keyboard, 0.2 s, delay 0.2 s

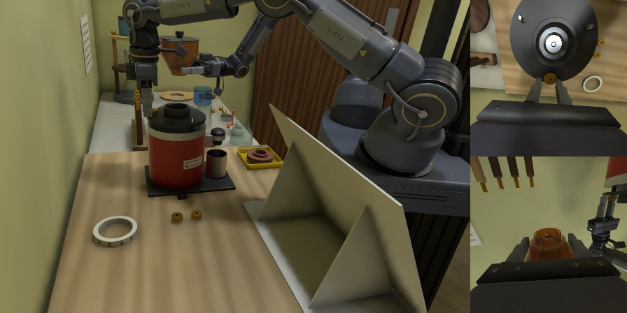R -165 209 1090, -85 0 -53, 53 0 -85, 79. L -202 264 806, 1 100 0, 29 0 -96, 28. Base. Camera 470, 3 42 91, 100 -7 0

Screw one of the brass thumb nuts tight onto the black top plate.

R> d1 r1 x2 L> d15 r1 w11
